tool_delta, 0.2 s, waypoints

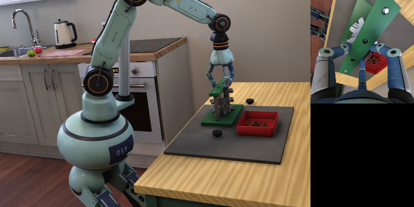R 229 431 1444, 0 100 0, 91 0 -41, 46, tips 0 -36 147, 25 15 146, -24 15 146. Base. Camera 587, -4 31 95, 99 12 0

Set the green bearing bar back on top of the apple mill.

R501500507500500500485t500514496i498490498m503490498
